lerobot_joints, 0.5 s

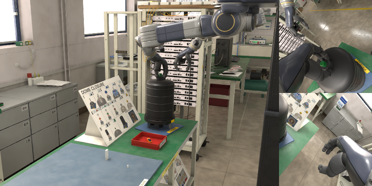R joints 92 90 -109 101 85 -34 2, 444 -414 297, 0 0 -100, 99 14 0, 40, tips 14 19 124, 24 74 126, 7 75 126, -10 40 66, -22 39 60. L joints -3 79 -91 51 -64 64 113, 479 -141 290, 0 -1 -100, 36 93 -1, 24, tips 15 -27 124, 24 -66 125, 6 -66 125, -10 -43 56, -22 -42 51. Torso joints 772. Base. Camera -111 1341 611, 42 -87 -25, -90 -44 0
{"right_j1.pos": 91.6, "right_j2.pos": 90.2, "right_j3.pos": -108.8, "right_j4.pos": 100.5, "right_j5.pos": 85.3, "right_j6.pos": -34.5, "right_j7.pos": 2.1, "right_grip.pos": 42, "right_thumb_x.pos": 14.5, "right_thumb_y.pos": 19.3, "right_thumb_z.pos": 124.1, "right_index_x.pos": 23.6, "right_index_y.pos": 74.4, "right_index_z.pos": 125.5, "right_middle_x.pos": 6.5, "right_middle_y.pos": 74.6, "right_middle_z.pos": 125.5, "right_ring_x.pos": -9.6, "right_ring_y.pos": 40.3, "right_ring_z.pos": 65.7, "right_little_x.pos": -21.6, "right_little_y.pos": 39.2, "right_little_z.pos": 59.6, "left_j1.pos": -2.6, "left_j2.pos": 78.8, "left_j3.pos": -90.6, "left_j4.pos": 51.3, "left_j5.pos": -64.1, "left_j6.pos": 64.3, "left_j7.pos": 113.0, "left_grip.pos": 25, "left_thumb_x.pos": 15.2, "left_thumb_y.pos": -27.4, "left_thumb_z.pos": 124.2, "left_index_x.pos": 23.7, "left_index_y.pos": -65.8, "left_index_z.pos": 125.3, "left_middle_x.pos": 6.4, "left_middle_y.pos": -66.2, "left_middle_z.pos": 125.2, "left_ring_x.pos": -9.7, "left_ring_y.pos": -43.3, "left_ring_z.pos": 55.7, "left_little_x.pos": -21.8, "left_little_y.pos": -41.7, "left_little_z.pos": 51.0, "t1.pos": 771.5, "forward.pos": 0.0, "left.pos": 0.0, "turn_left.pos": 0.0}

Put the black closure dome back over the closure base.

{"right_j1.pos": 91.1, "right_j2.pos": 90.0, "right_j3.pos": -108.7, "right_j4.pos": 99.8, "right_j5.pos": 85.7, "right_j6.pos": -34.6, "right_j7.pos": 1.7, "right_grip.pos": 42, "right_thumb_x.pos": 14.6, "right_thumb_y.pos": 18.6, "right_thumb_z.pos": 124.0, "right_index_x.pos": 23.5, "right_index_y.pos": 75.2, "right_index_z.pos": 125.5, "right_middle_x.pos": 6.5, "right_middle_y.pos": 74.7, "right_middle_z.pos": 125.3, "right_ring_x.pos": -9.7, "right_ring_y.pos": 39.9, "right_ring_z.pos": 65.9, "right_little_x.pos": -21.5, "right_little_y.pos": 39.1, "right_little_z.pos": 59.7, "left_j1.pos": -3.7, "left_j2.pos": 77.4, "left_j3.pos": -91.0, "left_j4.pos": 49.2, "left_j5.pos": -64.4, "left_j6.pos": 63.7, "left_j7.pos": 111.4, "left_grip.pos": 9, "left_thumb_x.pos": 17.1, "left_thumb_y.pos": -51.7, "left_thumb_z.pos": 116.1, "left_index_x.pos": 21.9, "left_index_y.pos": -53.8, "left_index_z.pos": 121.9, "left_middle_x.pos": 6.0, "left_middle_y.pos": -53.6, "left_middle_z.pos": 120.2, "left_ring_x.pos": -9.8, "left_ring_y.pos": -43.5, "left_ring_z.pos": 55.5, "left_little_x.pos": -21.5, "left_little_y.pos": -41.6, "left_little_z.pos": 51.2, "t1.pos": 771.0, "forward.pos": 0.0, "left.pos": -0.1, "turn_left.pos": 0.0}
